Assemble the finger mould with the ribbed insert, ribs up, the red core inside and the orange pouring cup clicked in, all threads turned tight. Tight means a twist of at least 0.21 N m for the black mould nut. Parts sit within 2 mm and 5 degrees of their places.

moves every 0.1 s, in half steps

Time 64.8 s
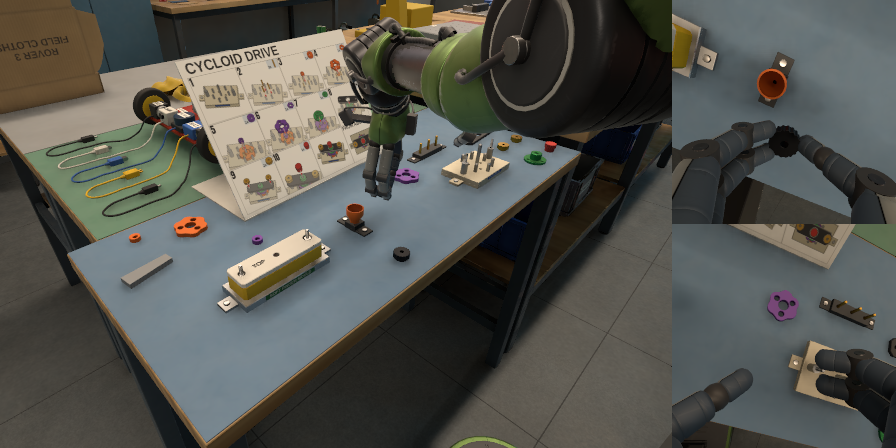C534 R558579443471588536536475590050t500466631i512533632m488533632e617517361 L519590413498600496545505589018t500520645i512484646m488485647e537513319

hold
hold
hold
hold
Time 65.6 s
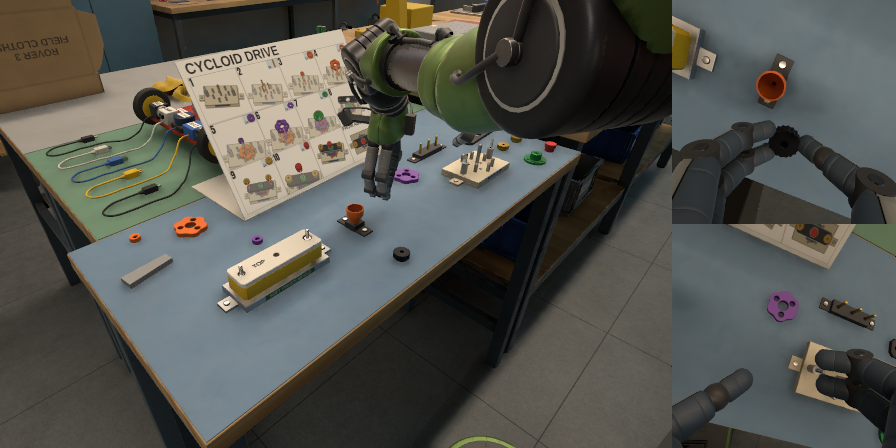C534 R558579443471588536536475590050t500466631i512533632m488533632e617517361 L519590413498600496545505589018t500520645i512484646m488485647e537513318

hold
L492498489500498500500
L479498480500494500500
L457500466501478498500
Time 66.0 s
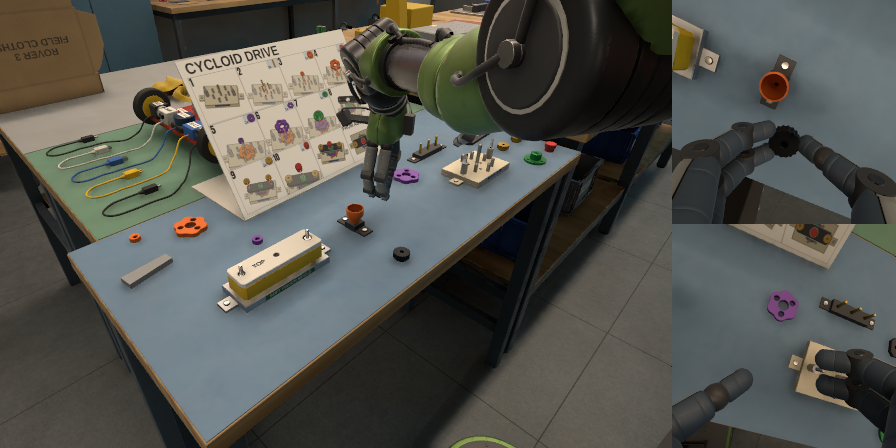C534 R558579443471588536536475590050t500466631i512533632m488533632e617516360 L518590411498600496544505590018t500520645i512484646m488485647e537514318

L440500455501460498500
L426500443499440497500t500489497i500510496
L418498437499426497500
L416500431498420499500
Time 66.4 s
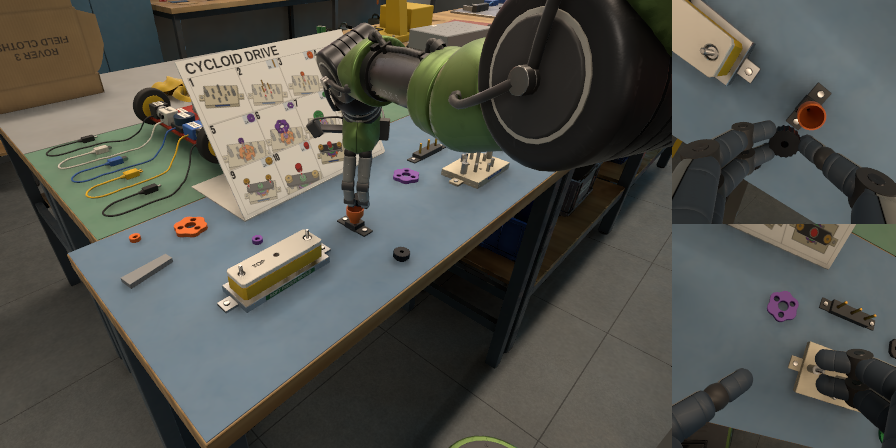C534 R558579443471588536536475590050t500466631i512533632m488533632e617517361 L507590404501600495517505598019t500521645i512485646m488486647e537516311

R501498498 L415498433498418499500
L419500435496426498500
L422500441496436498500
L439502452497456501500
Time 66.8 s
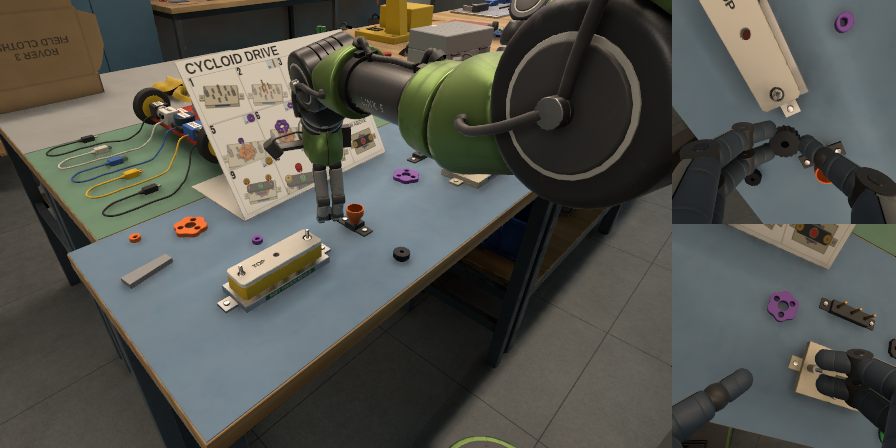C534 R558579443471588536536475590050t500466631i512533632m488533632e617517361 L494590394504600495475506597019t500521645i512485646m488486647e537517305

L455504465499474502500
L477504479499490502500
hold
L498500495
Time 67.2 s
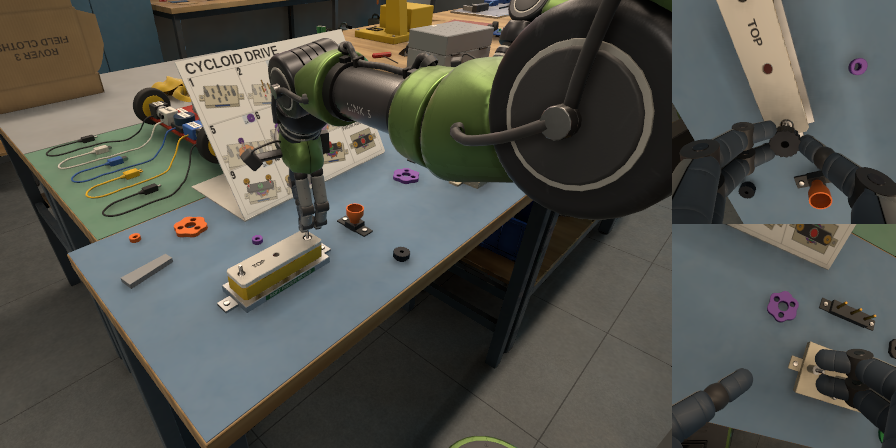C534 R558579443471588536536475590050t500466631i512533632m488533632e617517361 L488591390505600495464506593019t500521645i512485646m488486647e536517304

hold
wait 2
L501504498501500498500
L500508500503500495500
L500514500
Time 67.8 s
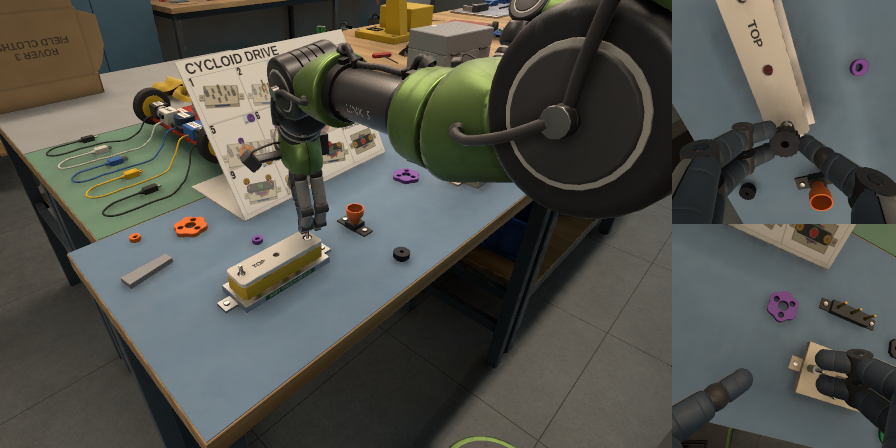C534 R558579443471588536536475590050t500466631i512533632m488533632e617517361 L488592389505600495464507593019t500521645i512485646m488486647e536517304

L501518498
L501520498501500498500
L501518498
hold
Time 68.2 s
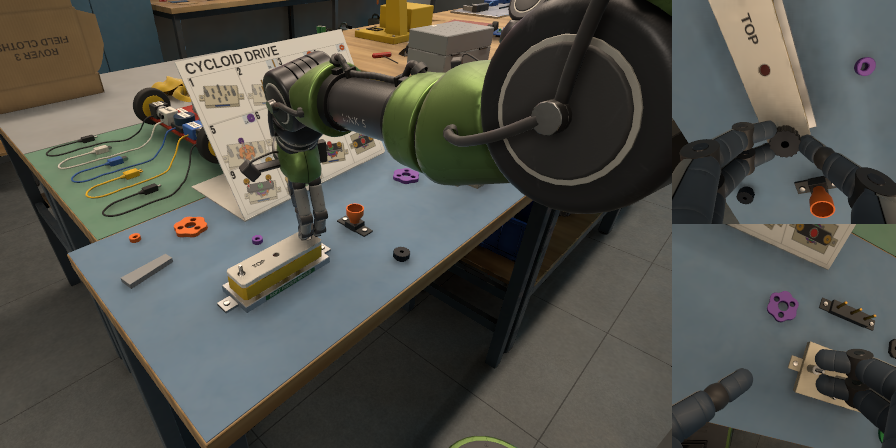C534 R558579443471588536536475590050t500466631i512533632m488533632e617517361 L488595389507600496464507593019t500521645i512485645m488486647e535517305

hold
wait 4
L502500496
hold
hold
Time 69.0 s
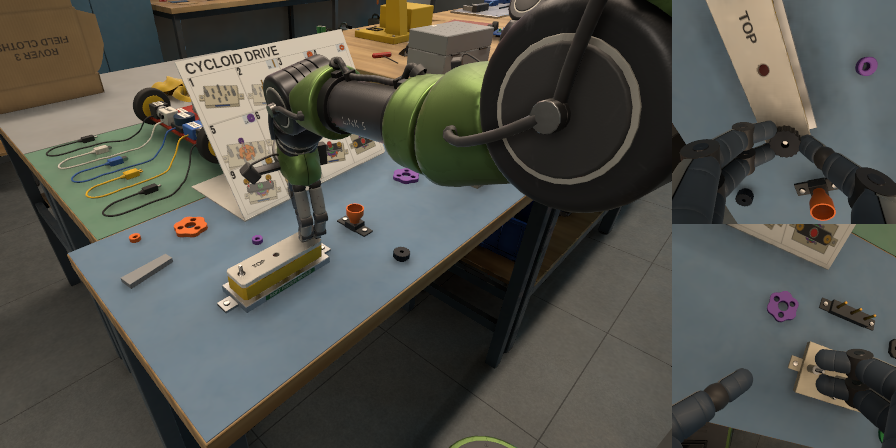C534 R558579443471588536536475590050t500466631i512533632m488533632e617517361 L488595390507600496464506593018t500521645i512485645m488486647e535517305

L501500498500540504500
L503500499502582510500
L503502499503620511500
L503502499503640506500
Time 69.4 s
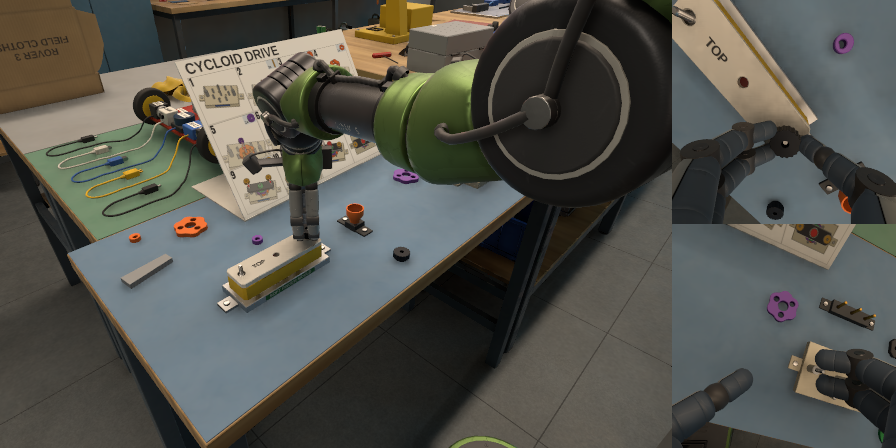C534 R558579443471588536536475590050t500466631i512533632m488533632e617517361 L488596389500600494507506600018t500521645i512485645m488486646e534516306

L503500499503648504500
L503500499503652499500
L503500499501654498500
L504500497501654498500
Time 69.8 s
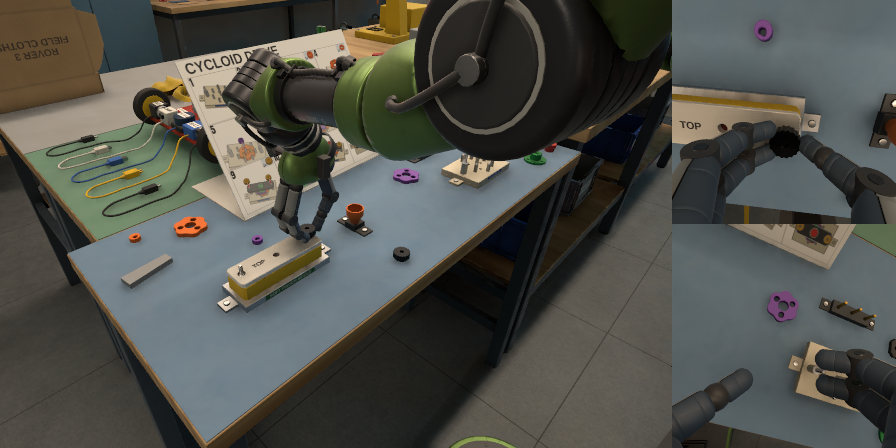C534 R558579443471588536536475590050t500466631i512533632m488533632e617517361 L487596389495600497579506561018t500521645i512485645m488486646e527513313

L504500497499654497500
L505500496499652497500
L505500496499652497500
L505500496498652499500
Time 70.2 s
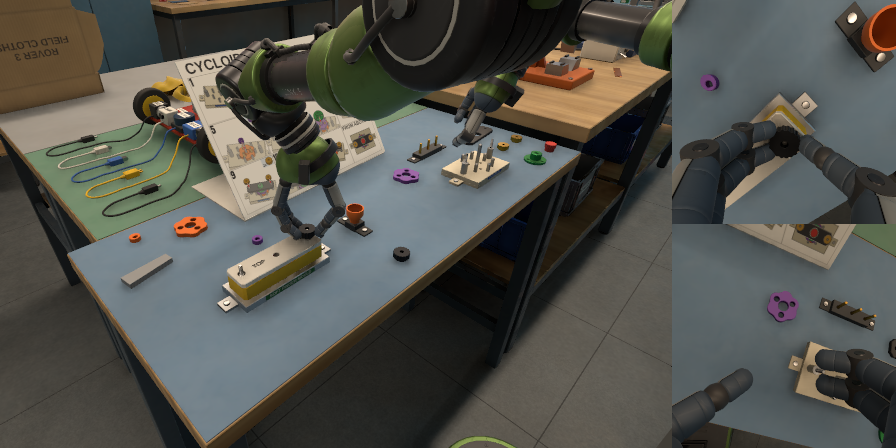C534 R558579443471588536536475590050t500466631i512533632m488533632e617517361 L487596390495600502598506481018t500521645i512485646m488486646e520507325

L503500495496652498500
L503500495496654500500
L504500493496654500500
L504500493497654501500
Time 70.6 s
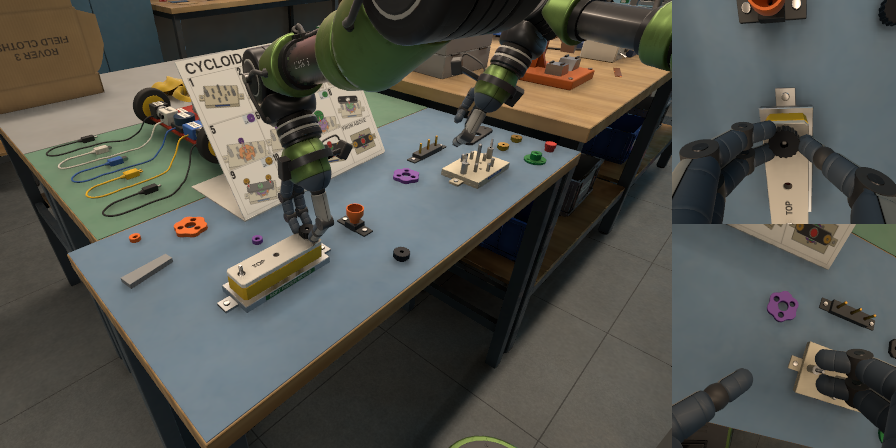C534 R558579443471588536536475590050t500466631i512533632m488533632e617517361 L487596390497600505550506414018t500520645i512484646m488486646e519503334

L501500494497652501500
L501500494497652501500
L501500494497654501500
L499500493497654501500
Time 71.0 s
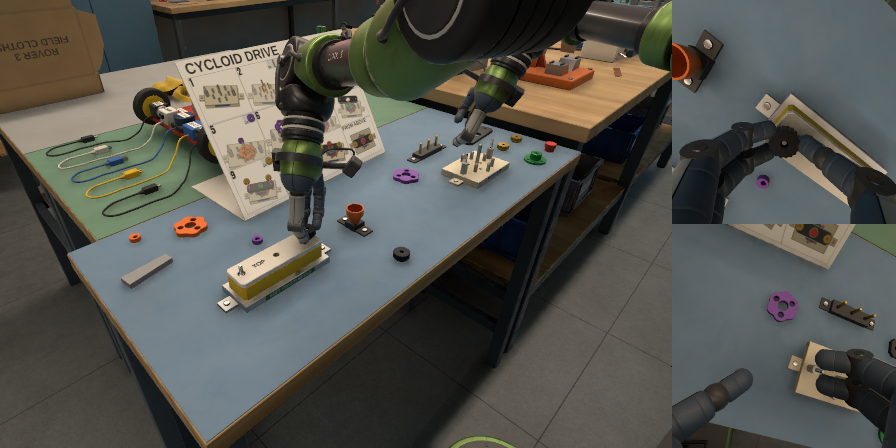C534 R558579443471588536536475590050t500466631i512533632m488533632e617517361 L487596390502600505468506405018t500520645i512484646m488485647e525505332

L498500495499654502500
L498500495499654502500
L500500496500654504500
L500500496500654504500
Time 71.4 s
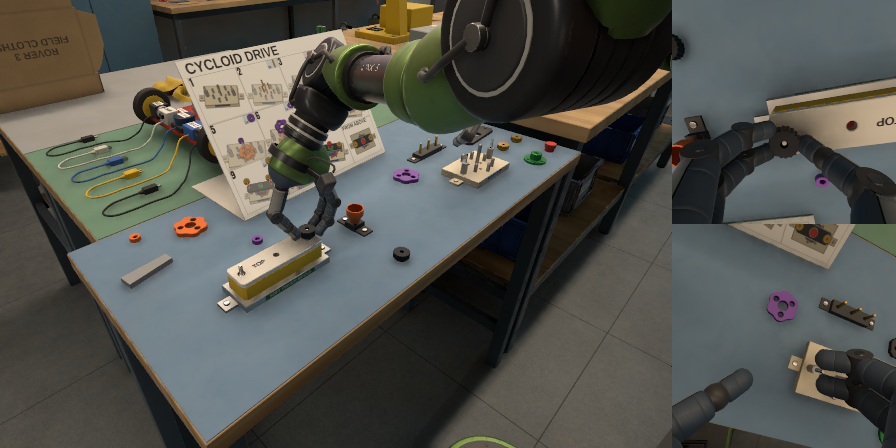C534 R558579443471588536536475590050t500466631i512533632m488533632e617517361 L487596390505600502408506462018t500520645i512484646m488486647e532512321

L499500497501654503500
L499500497501652503500
L499500497501646503500
L499500497503636504500
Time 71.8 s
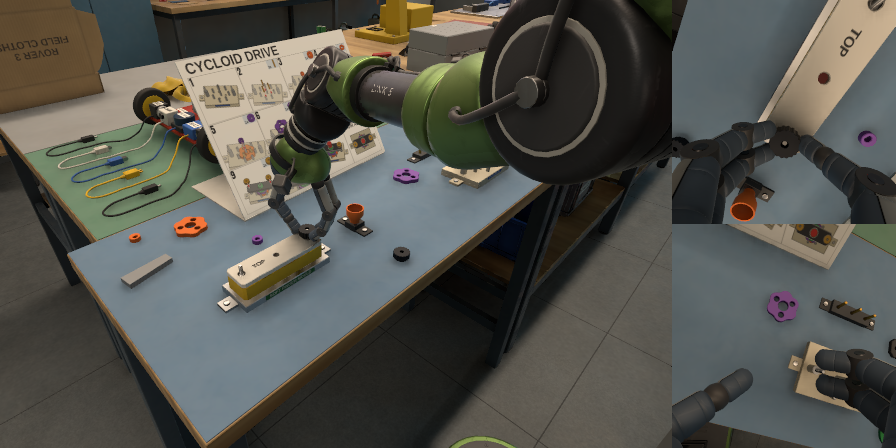C534 R558579443471588536536475590050t500466631i512533632m488533632e617517361 L488596390505600497410506543018t500521645i512485646m488486646e536516310

L498500499504618502500
L498500499504578502500
L498500499504542502500
hold
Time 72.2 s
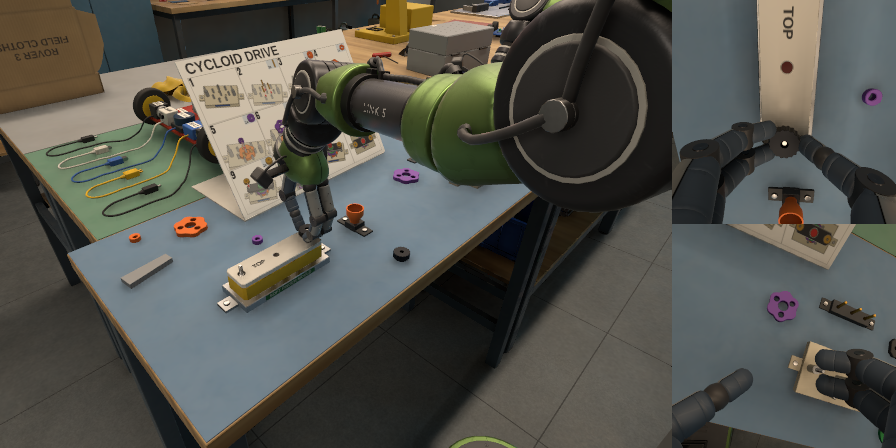C534 R558579443471588536536475590050t500466631i512533632m488533632e617517361 L488596390503600496436505577018t500521645i512485646m488486646e537517305

L498500499502504501500
hold
Lt500490497i500508498
L498500499500496500500t500495499i500504499m500505499
L498500499500490500500t500501500i500499500m500499500
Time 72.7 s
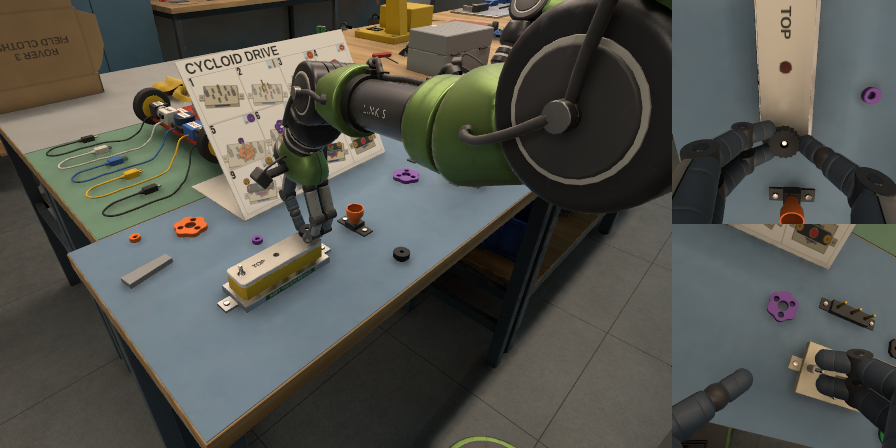C534 R558579443471588536536475590050t500466631i512533632m488533632e617517361 L488596390503600496436505577019t500521645i512484646m488485647e537517305

L499498497500464500500t500502500i500499500m500498500
L499496497500430500500t500503500i500497500m500498500
L499494497500398500500t500504500i500496500m500497500
L499490497499376502500t500505500i500494500m500491499
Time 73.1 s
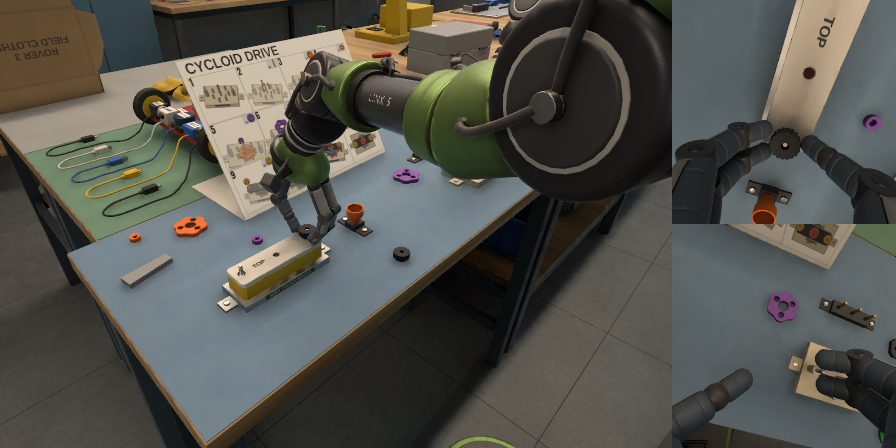C534 R558579443471588536536475590050t500466631i512533632m488533632e617517361 L487596389505600497412506547027t500525645i512481646m488481647e537517307

L499488497501360503500i500494500
L499490497501352503500t500501500m500495500
L498494499501350503500t500499500
L498496499499350502500
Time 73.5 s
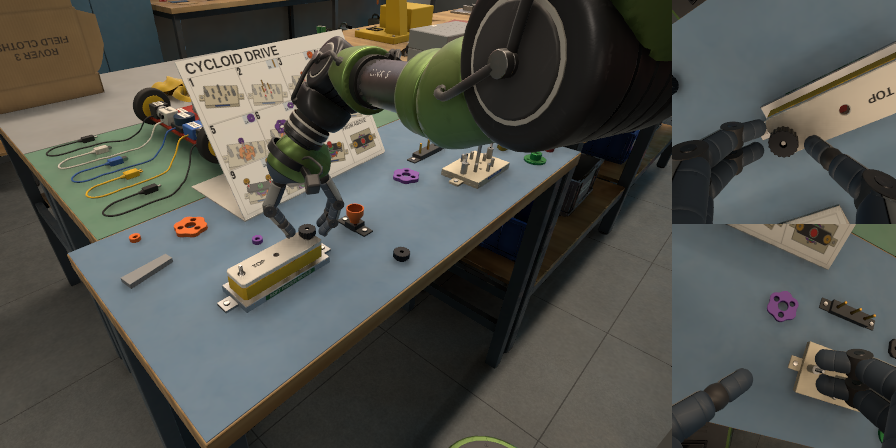C534 R558579443471588536536475590050t500466631i512533632m488533632e617517361 L487595389505600502405505468034t500527645i512476646m488475647e534514316

L501496498499350502500
L502496496497348501500
L502498496497348501500
L502498496498350499500
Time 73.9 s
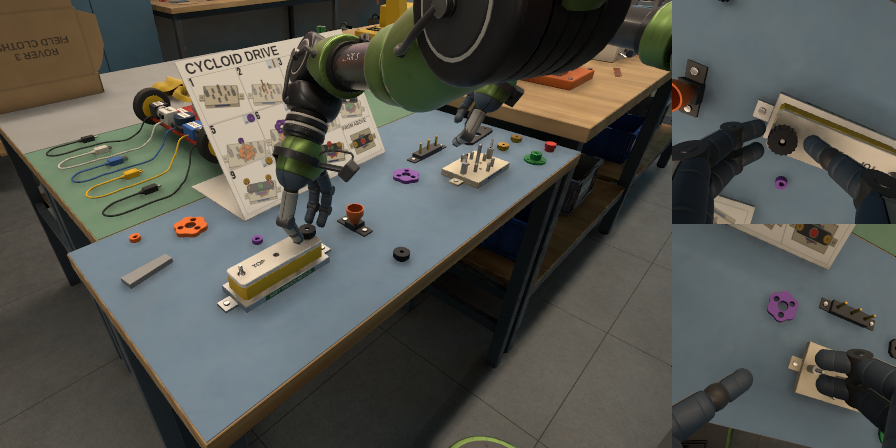C534 R558579443471588536536475590050t500466631i512533632m488533632e617517361 L487595389501600505461505408034t500526645i512475646m488475647e528508328

L502498496498350499500
L502496496498350499500
L502496496498350499500
L504496497500350500500
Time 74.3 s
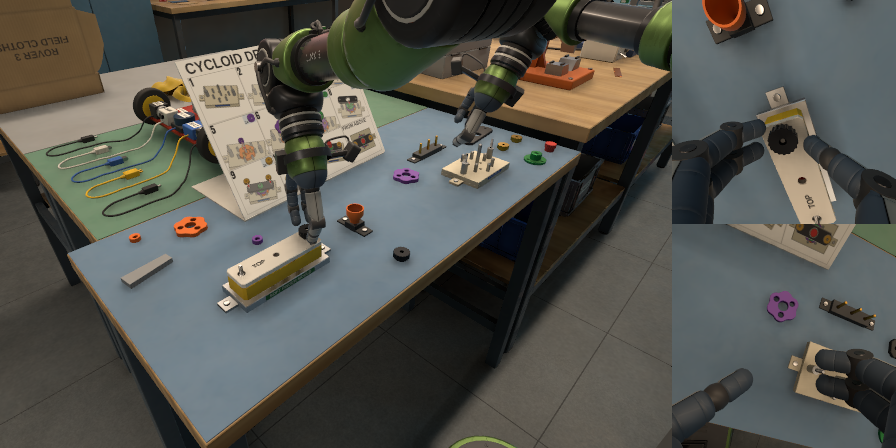C534 R558579443471588536536475590050t500466631i512533632m488533632e617517361 L488594389498600504543505410034t500526645i512475646m488475647e521503334

L504498497500350500500
L503498499501350498500
L503498499501350498500
L501498498501348498500
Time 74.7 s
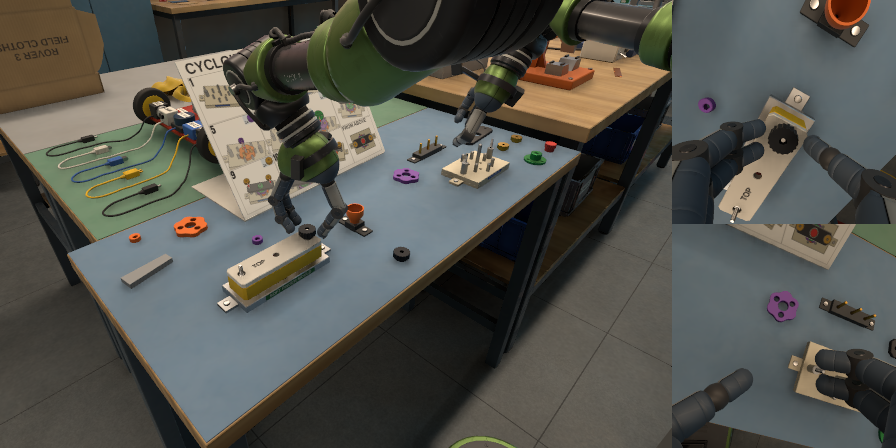C534 R558579443471588536536475590050t500466631i512533632m488533632e617517361 L488594390495600501596505472034t500526645i512475646m488475647e519505329

L501498498501348498500
L503498499501348498500
L503498499501350498500
L503498499503350499500
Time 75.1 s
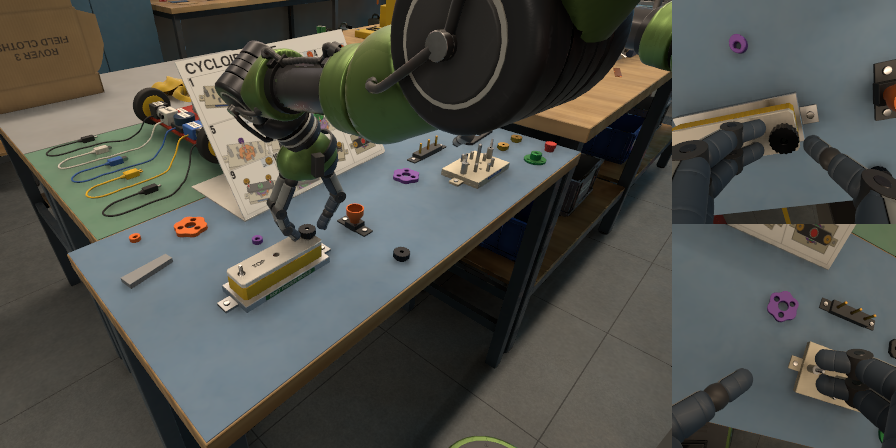C534 R558579443471588536536475590050t500466631i512533632m488533632e617517361 L488594390496600497584505554034t500526645i512475646m488475647e524511317

L501500498502350501500
L501500498502350501500
L500502500502352501500
L500504500502362501500
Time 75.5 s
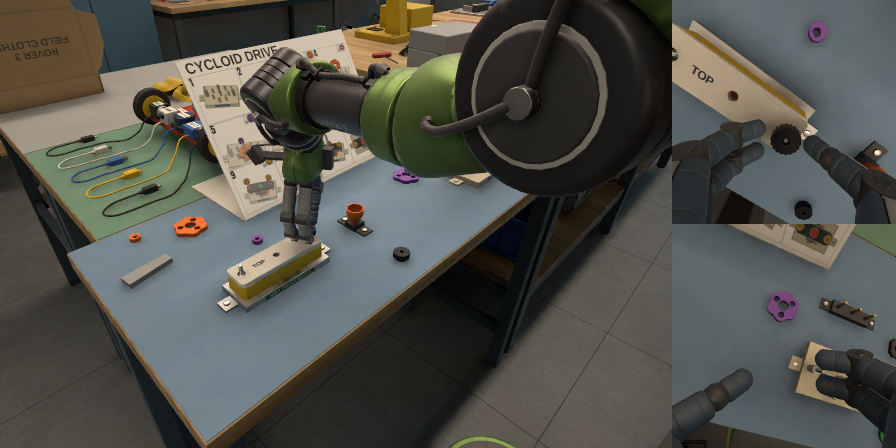C534 R558579443471588536536475590050t500466631i512533632m488533632e617517361 L487595389500600494516506599034t500526645i512475646m488475647e532516308

L500506500504372502500
L499504502504404502500
L501502503504442502500
hold
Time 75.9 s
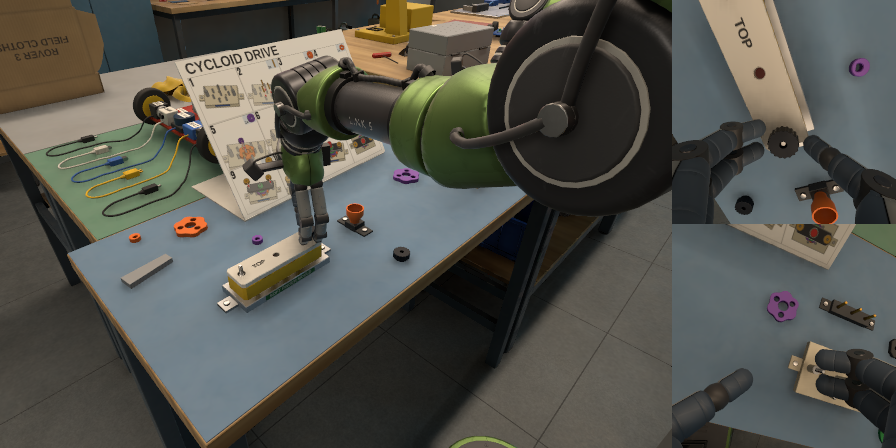C534 R558579443471588536536475590050t500466631i512533632m488533632e617517361 L487595390502600496466505594034t500526645i512475646m488475647e536517304

hold
hold
hold
Lt500495500i500504501m500505500
hold
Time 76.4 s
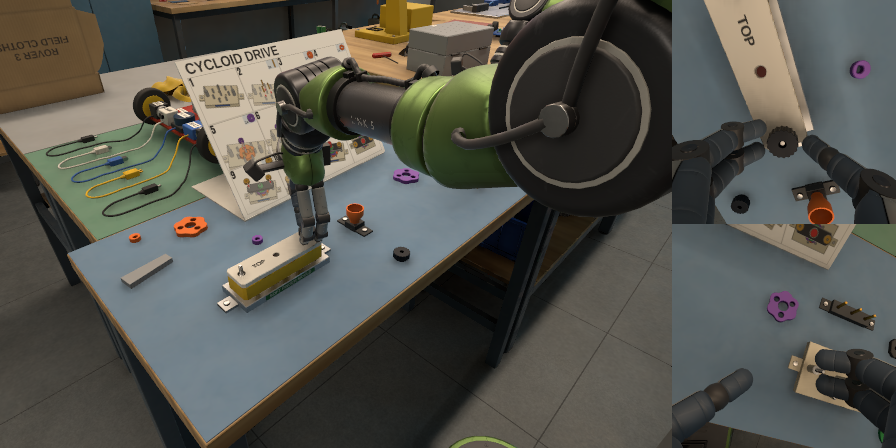C534 R558579443471588536536475590050t500466631i512533632m488533632e617517361 L487596390501600496464504593030t500524645i512477647m488477647e536517304

Lt500495500i500504500m500505500
Lt500495500i500506500m500505500
Lt500495500i500506500m500505500
Lt500501500i500505500m500505500
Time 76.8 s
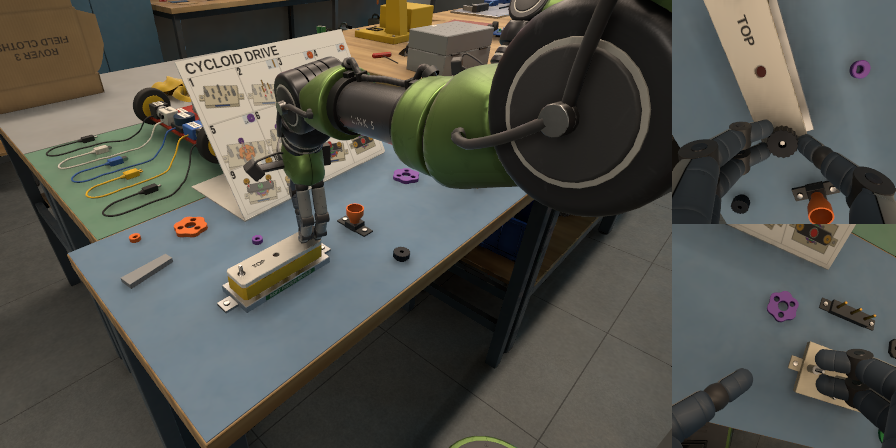C534 R558579443471588536536475590050t500466631i512533632m488533632e617517361 L487595390502600496464504593022t500521646i512482647m488482647e536517304

Lt500498499i500501499m500502499
Lt500493498i500504498m500505498
Lt500487496i500507497m500508497
Lt500486495i500509497m500510497
L502498496500512500500i500509497m500510496
L502498496500544500500i500510497m500511496
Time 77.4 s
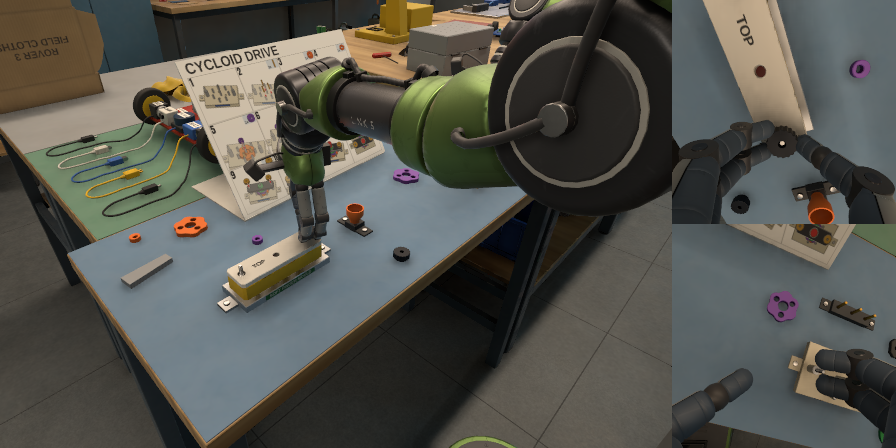C534 R558579443471588536536475590050t500466631i512533632m488533632e617517361 L487596390501600496465504594019t500519645i512483646m488482647e536517304

L505498496500580500500
L505498496500614500500m500510497
L505498496500634500500
L504498497501646498500
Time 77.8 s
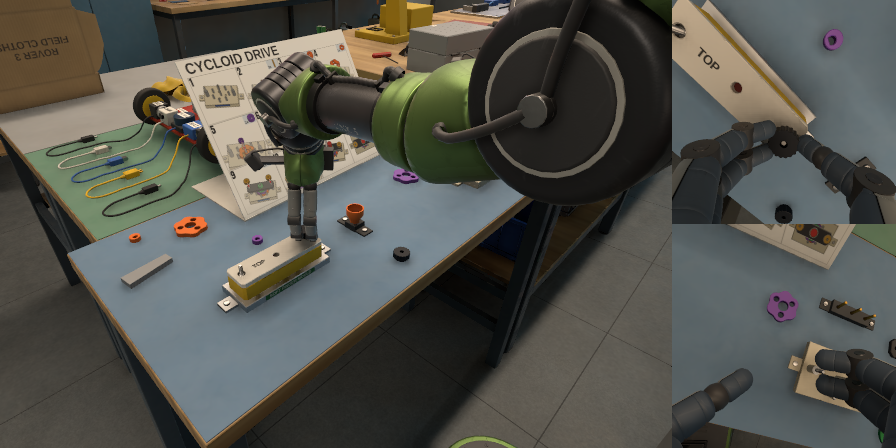C534 R558579443471588536536475590050t500466631i512533632m488533632e617517361 L487596390499600495517506598018t500520645i512484646m488484646e533516307

L504498497501652498500
L505498496501654498500
L505498496501654498500
L505498496499654497500
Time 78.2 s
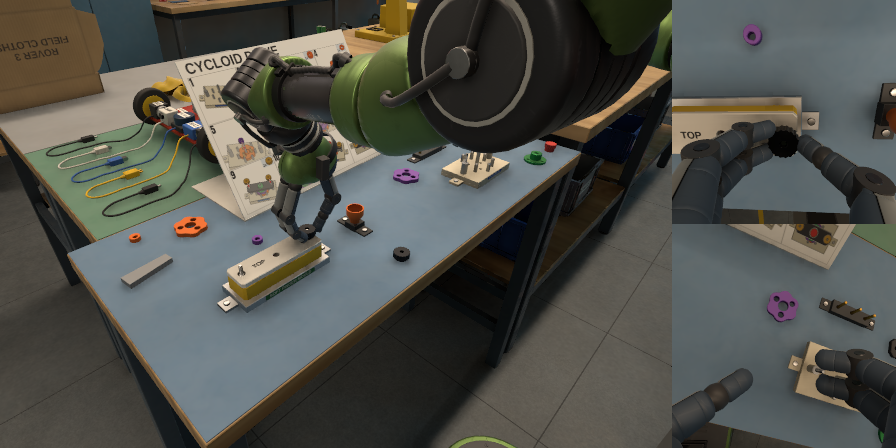C534 R558579443471588536536475590050t500466631i512533632m488533632e617517361 L488596390494600498585506552018t500519645i512484646m488484646e525512316

L503498495499652497500
L503498495497652496500
L503498495497652496500
L501498494498652499500
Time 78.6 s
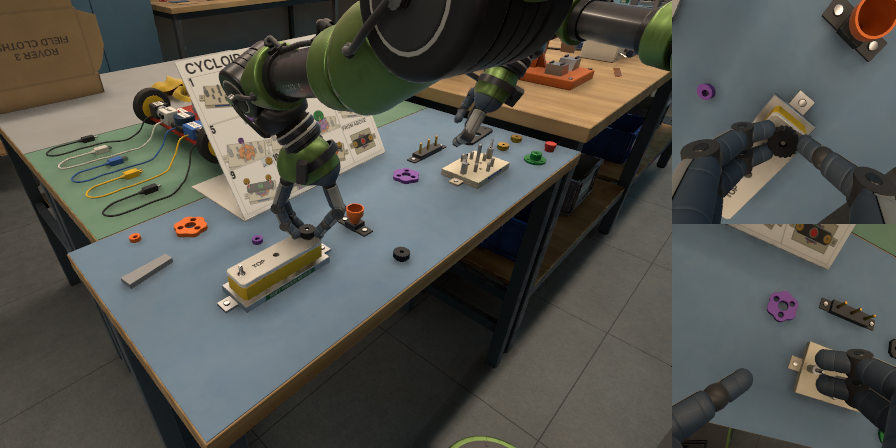C534 R558579443471588536536475590050t500466631i512533632m488533632e617517361 L488596389495600502595505470018t500519645i512484646m488484646e519506328

L501498494498652499500
L501498494498650499500
L500498496498650499500
L500498496498652499500
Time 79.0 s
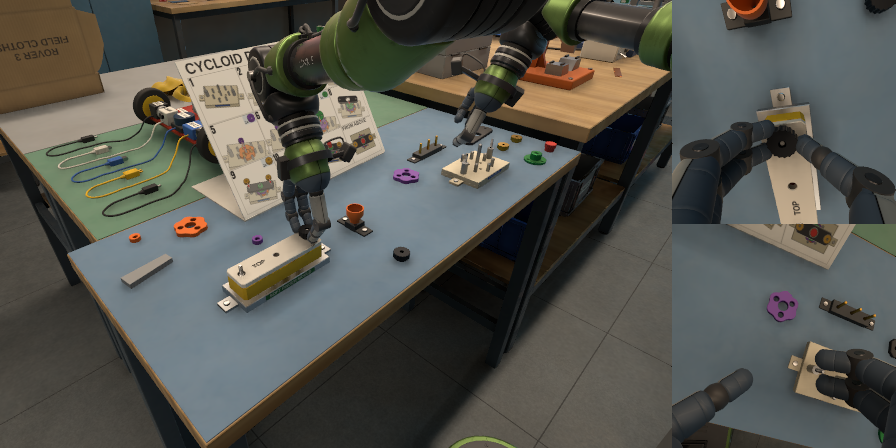C534 R558579443471588536536475590050t500466631i512533632m488533632e617517361 L488596389498600505540505409018t500518645i512483647m488483647e520503334

L500498496497652501500
L499498497499652502500
L499498497499652502500
L499498497499652502500
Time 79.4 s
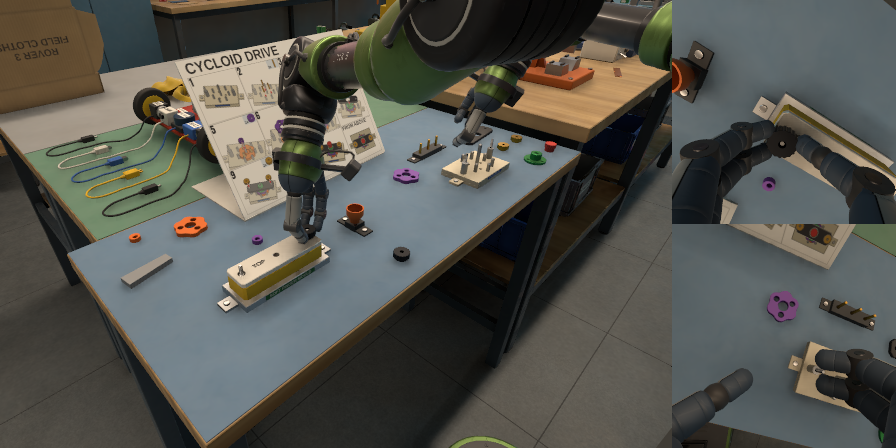C534 R558579443471588536536475590050t500466631i512533632m488533632e617517361 L487596389502600504458505409018t500519645i512483647m488483647e527507330

L499498497499652502500
L501498498499652502500
L501498498502654501500
L501498498502654501500
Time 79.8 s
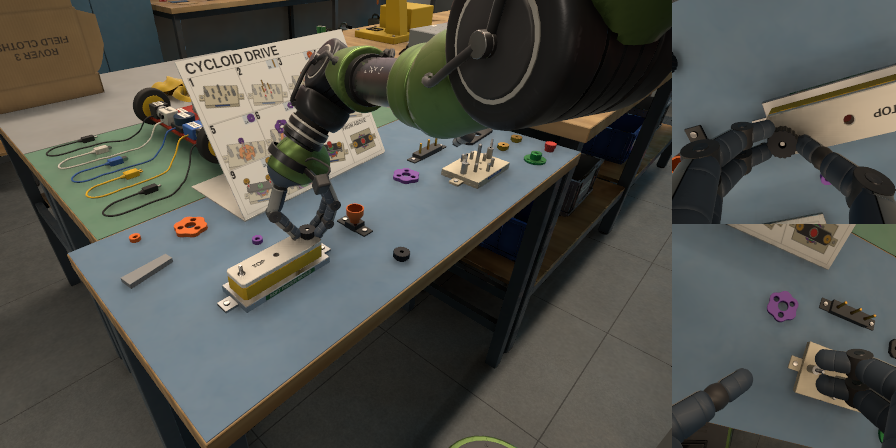C534 R558579443471588536536475590050t500466631i512533632m488533632e617517361 L487596389505600500404505472018t500519645i512484647m488483647e533513318

L503498499502652501500
L503498499504646502500
L503498499504636502500
L501498498504616500500
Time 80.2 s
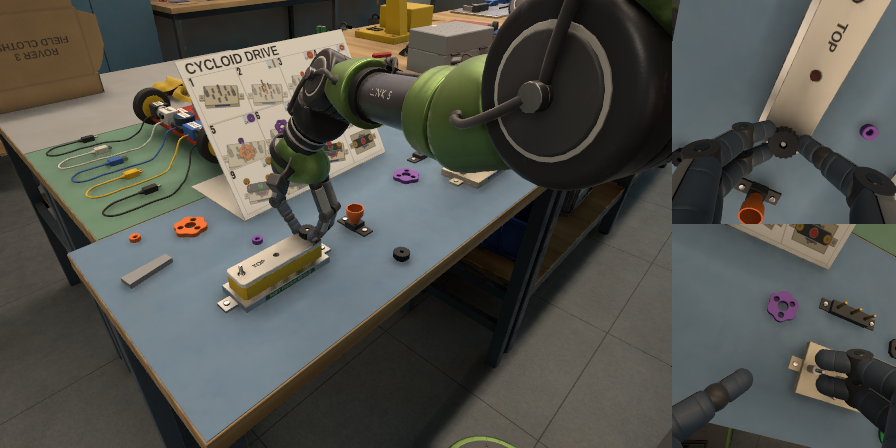C534 R558579443471588536536475590050t500466631i512533632m488533632e617517361 L487596390504600496415506552018t500519645i512484646m488484647e537516308

L501498498504578500500
L501498498504540500500
hold
hold
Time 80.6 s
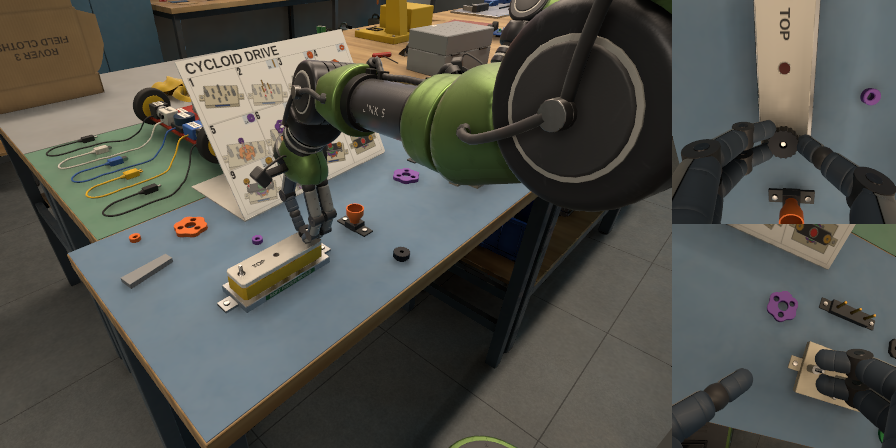C534 R558579443471588536536475590050t500466631i512533632m488533632e617517361 L487596390502600496437505578018t500519645i512484646m488484647e537517305

hold
L501498498503494499500t500488496i500507497m500508497
L501498498503484499500t500495499i500503499m500504499
L502496496501452498500t500501500i500499500m500499500
